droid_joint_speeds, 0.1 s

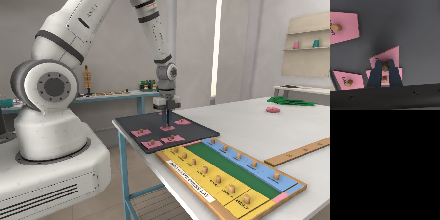R joints -14 30 123 1 26 109, 479 110 59, 0 1 -100, 100 -9 0, 12. Torso joints 488. Base. Camera 54 -505 318, 54 80 -25, 83 -56 0

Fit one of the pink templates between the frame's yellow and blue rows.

[0.50, -0.13, 0.10, -0.01, 0.04, -0.49, 1.00, 0.000, 0.000, 0.000, 0.00]
